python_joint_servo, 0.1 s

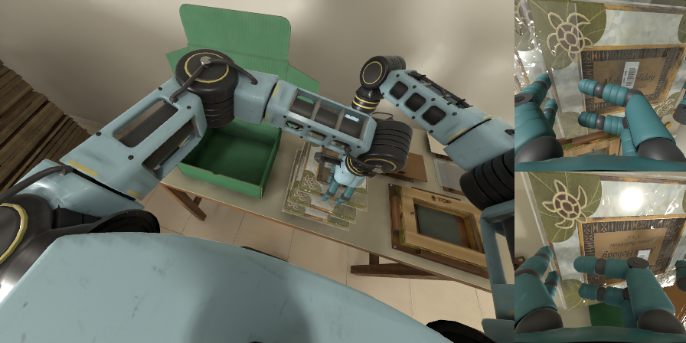R joints 84 21 -85 63 94 -100 -137, 528 -130 99, -26 1 -97, -97 2 26, 30, tips 19 -64 129, 19 -17 103, -19 -17 103, -19 -64 129. L joints 94 -7 -99 87 -101 81 94, 410 -128 99, 26 0 -97, 97 -2 26, 33, tips 19 -16 115, 19 -66 128, -19 -65 129, -19 -17 103. Torso joints 678. Base. Camera 118 19 542, 47 16 -87, 31 -95 0
right.servo_j([1.463, 0.373, -1.492, 1.097, 1.640, -1.748, -2.387])
right.gripper.move(0.030)
right.move_thumb(0.019, -0.064, 0.129)
right.move_index(0.019, -0.017, 0.103)
right.move_middle(-0.019, -0.017, 0.103)
right.move_ring(-0.019, -0.064, 0.129)
left.servo_j([1.640, -0.119, -1.730, 1.519, -1.760, 1.422, 1.645])
left.gripper.move(0.033)
left.move_thumb(0.019, -0.016, 0.115)
left.move_index(0.019, -0.066, 0.128)
left.move_middle(-0.019, -0.065, 0.129)
left.move_ring(-0.019, -0.017, 0.103)
torso.move(0.678)
base.move(0.000, 0.000, 0.000)

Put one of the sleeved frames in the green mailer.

right.servo_j([1.461, 0.371, -1.491, 1.100, 1.649, -1.763, -2.382])
right.gripper.move(0.016)
right.move_thumb(0.019, -0.058, 0.131)
right.move_ring(-0.019, -0.057, 0.131)
left.servo_j([1.642, -0.118, -1.734, 1.513, -1.770, 1.418, 1.643])
left.gripper.move(0.021)
left.move_index(0.019, -0.058, 0.131)
left.move_middle(-0.019, -0.058, 0.131)
left.move_ring(-0.019, -0.018, 0.103)
